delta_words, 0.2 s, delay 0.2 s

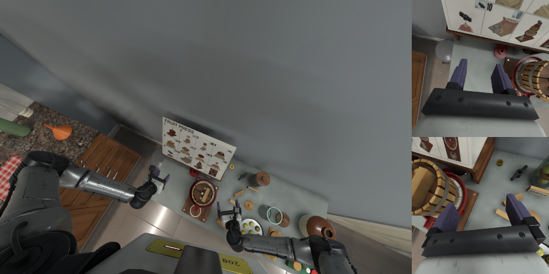R 121 851 -73, -8 62 78, 100 0 10, 94. L -238 782 75, 25 77 59, 92 0 -40, 50. Base. Head 11 69. Camera 1023, 0 93 36, 100 0 0

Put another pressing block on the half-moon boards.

R right 30 down 39 near 14 tipaway 4 cw 18 tipright 1 L right 0 B500500500
